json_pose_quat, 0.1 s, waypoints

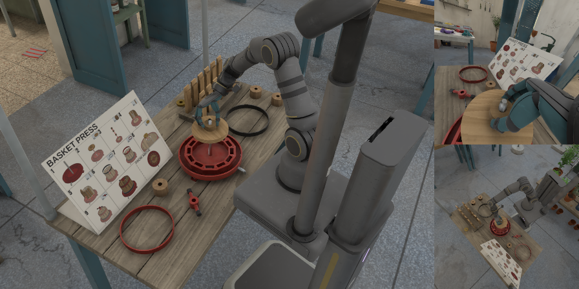R 428 33 188, -40 32 -86, 61 79 1, 36, tips 12 10 104, 18 58 105, 3 58 105. Base. Camera -308 763 1108, 49 -52 -70, -73 -69 0
{"arm": {"position": [0.428, 0.033, 0.188], "rotation": [0.248, -0.312, -0.913, -0.091], "gripper": 0.036, "thumb": [0.012, 0.010, 0.104], "index": [0.018, 0.058, 0.105], "middle": [0.003, 0.058, 0.105]}, "base": [0.000, 0.000, 0.000]}

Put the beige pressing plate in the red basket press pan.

{"arm": {"position": [0.428, 0.033, 0.101], "rotation": [0.253, -0.316, -0.910, -0.089], "gripper": 0.021, "thumb": [0.013, 0.024, 0.102], "index": [0.017, 0.050, 0.103], "middle": [0.004, 0.052, 0.103]}, "base": [0.000, 0.001, 0.000]}
